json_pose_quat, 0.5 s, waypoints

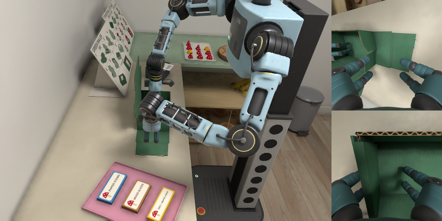R 412 -144 781, 0 3 -100, 1 100 3, 65, tips 19 -41 126, 19 41 126, -19 41 126, -19 -41 126. L 416 159 858, -1 -45 -89, 1 89 -45, 55, tips 18 32 118, 19 -39 124, -19 -39 124, -19 36 122. Base. Camera 403 960 1558, -3 -80 -60, -100 1 5
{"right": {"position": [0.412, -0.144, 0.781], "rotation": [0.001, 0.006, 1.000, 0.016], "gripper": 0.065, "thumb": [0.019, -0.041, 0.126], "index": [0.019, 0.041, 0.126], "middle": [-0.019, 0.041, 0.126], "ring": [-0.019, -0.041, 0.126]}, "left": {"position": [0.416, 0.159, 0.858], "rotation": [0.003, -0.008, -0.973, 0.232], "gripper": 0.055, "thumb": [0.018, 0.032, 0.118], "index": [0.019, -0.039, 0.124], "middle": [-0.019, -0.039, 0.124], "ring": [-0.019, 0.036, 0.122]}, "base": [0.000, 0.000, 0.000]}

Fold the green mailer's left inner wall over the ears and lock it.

{"right": {"position": [0.412, -0.138, 0.775], "rotation": [0.000, 0.006, 0.999, -0.041]}, "left": {"position": [0.417, 0.173, 0.842], "rotation": [0.002, -0.009, -0.962, 0.271], "gripper": 0.039, "thumb": [0.018, 0.028, 0.114], "index": [0.019, -0.029, 0.116], "middle": [-0.019, -0.029, 0.116], "ring": [-0.019, 0.027, 0.115]}}
